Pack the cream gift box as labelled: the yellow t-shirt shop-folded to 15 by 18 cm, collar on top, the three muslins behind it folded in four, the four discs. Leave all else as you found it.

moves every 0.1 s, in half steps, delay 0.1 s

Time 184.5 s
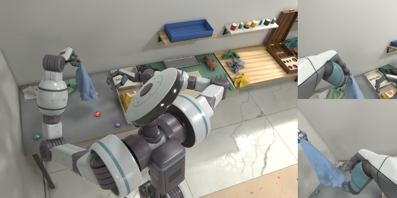C552 R472825530426547452445500584041t521527653i529588654m506588654e635786501 L425770520536589529528519406000t520450653i530438655m506442653e407813404

hold
hold
hold
hold
hold
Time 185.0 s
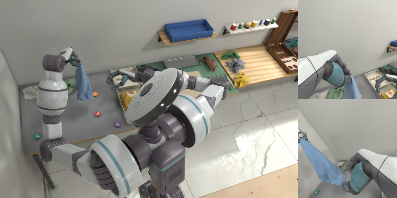C552 R472825530426547452445500584041t521527653i529588654m506588654e635786501 L425770520536589529528519406000t520450653i530438655m506442653e407813404

hold
hold
hold
hold
hold
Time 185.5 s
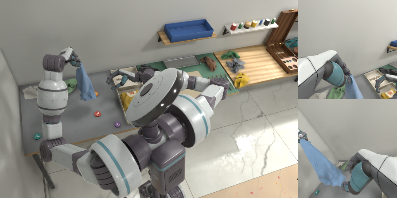C552 R472825530426547452445500584041t521527653i529588654m506588654e635786501 L425770520536589529528519406000t520450653i530438655m506442653e407813404

hold
hold
hold
hold
hold
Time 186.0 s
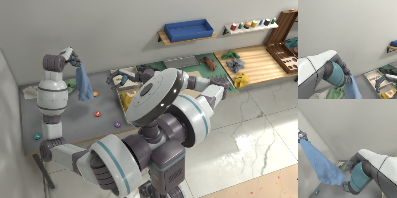C552 R472825530426547452445500584041t521527653i529588654m506588654e635786501 L425770520536589529528519406000t520450653i530438655m506442653e407813404

hold
hold
hold
hold
hold
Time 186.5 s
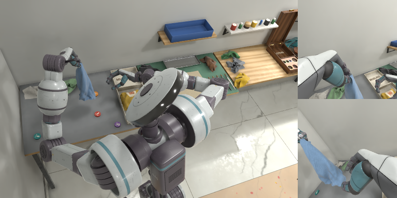C552 R472825530426547452445500584041t521527653i529588654m506588654e635786501 L425770520536589529528519406000t520450653i530438655m506442653e407813404

hold
hold
hold
hold
hold
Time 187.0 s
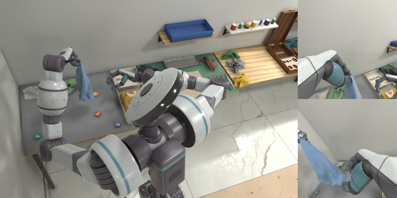C552 R472825530426547452445500584041t521527653i529588654m506588654e635786501 L425770520536589529528519406000t520450653i530438655m506442653e407813404

hold
hold
hold
hold
hold
